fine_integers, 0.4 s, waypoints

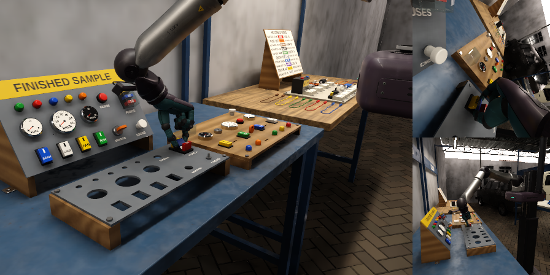R 570 57 39, -32 0 -95, -1 -100 0, 12, tips 15 28 124, 15 66 125, 6 45 63, -10 43 56, -22 42 51. Base. Camera 58 682 335, 53 -78 -33, -82 -57 4
56976,5743,3948,-30980,79,5040,1211,1530,2820,12409,1491,6602,12459,623,4461,6314,-996,4319,5556,-2181,4181,5073,0,0,0

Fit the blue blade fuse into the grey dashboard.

56553,5739,4017,-30955,83,5137,1565,1561,2473,12419,1540,6930,12466,623,4467,6313,-1009,4347,5538,-2132,4149,5126,2,0,-1
